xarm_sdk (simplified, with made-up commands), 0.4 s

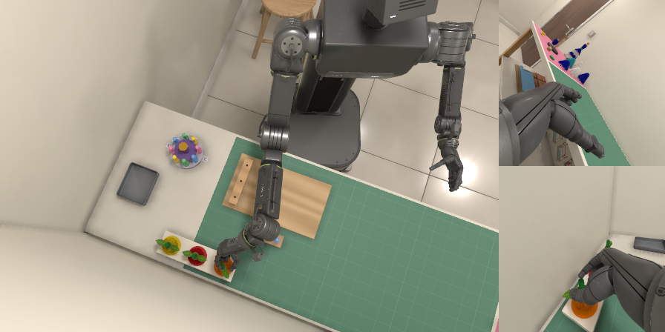R 698 -378 115, 71 -11 -69, -13 -99 2, 13, tips 13 21 104, 12 57 105, 5 36 62, -8 34 55, -18 34 49. L 382 334 77, 77 -64 10, -64 -76 8, 81, tips 13 10 103, 18 -89 104, 3 -89 105, -11 -90 102, -24 -88 86. Base. Camera 647 -285 1384, -21 -2 -98, -4 100 -2
right.set_servo_cartesian([698.2, -378.3, 114.9, 178.0, -46.0, -6.2])
right.set_gripper_position(137)
right.move_thumb(13.0, 21.3, 104.5)
right.move_index(12.4, 57.3, 105.4)
right.move_middle(5.3, 36.5, 61.9)
right.move_ring(-8.4, 34.0, 55.3)
right.move_little(-18.5, 33.6, 49.3)
left.set_servo_cartesian([381.9, 333.7, 77.0, 36.2, -82.6, 103.9])
left.set_gripper_position(850)
left.move_thumb(12.6, 10.3, 103.3)
left.move_index(17.8, -89.0, 104.3)
left.move_middle(3.3, -89.5, 105.3)
left.move_ring(-10.6, -90.1, 102.1)
left.move_little(-23.6, -87.9, 85.7)
base.move(0.0, 0.0, 0.0)

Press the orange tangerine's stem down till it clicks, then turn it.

right.set_servo_cartesian([700.7, -375.2, 99.2, 178.0, -46.1, -6.2])
right.set_gripper_position(133)
right.move_thumb(13.2, 21.2, 104.5)
right.move_index(12.3, 56.9, 105.3)
right.move_middle(5.0, 36.4, 61.9)
right.move_little(-18.2, 33.7, 48.7)
left.set_servo_cartesian([381.4, 333.9, 77.1, 35.9, -82.6, 104.1])
